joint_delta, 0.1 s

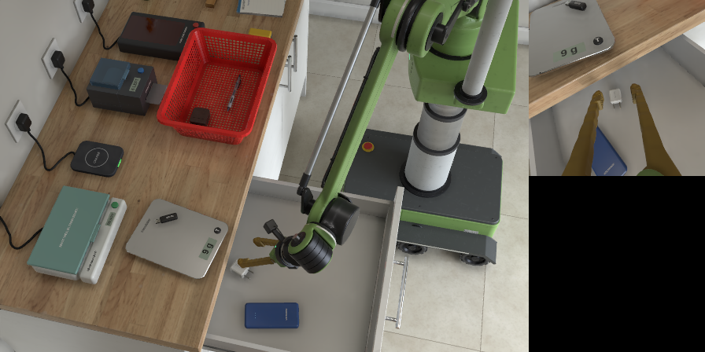R joints -72 62 134 -42 92 -88, 473 771 883, 62 -24 -75, -35 -94 1, 54. Torso joints 333. Camera 221 1498 2404, 15 -53 -84, -97 -23 -3

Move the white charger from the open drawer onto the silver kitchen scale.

R504509505501498497500
